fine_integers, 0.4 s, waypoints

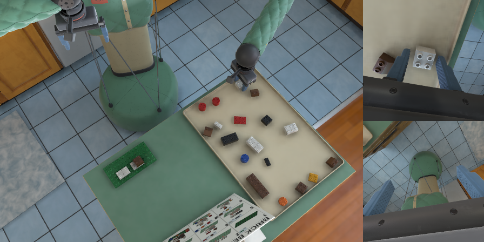R 490 -80 450, 0 0 -100, 0 -100 0, 110. L 524 454 25, 0 0 -100, -95 -31 0, 47. Camera 1204 79 1335, -40 7 -91, 22 97 -3
48981,-8050,44963,31403,-6,72,11000,52447,45412,2548,25446,-18414,-20,4653

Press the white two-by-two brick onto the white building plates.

48950,-8044,44968,31401,-9,77,11000,52363,45450,2411,25447,-18425,-5,653
